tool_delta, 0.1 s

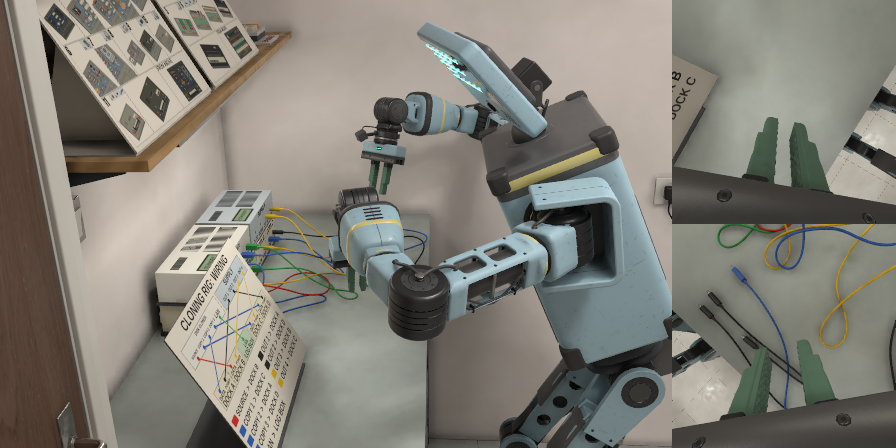R 77 701 1980, -21 94 -26, -75 2 66, 26. L 8 738 1491, -5 96 28, 98 -1 20, 13. Base. Camera 900, -2 37 93, 100 5 0

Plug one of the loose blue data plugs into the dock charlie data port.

R488510473494497511500 L552517529497501509496 B500500500
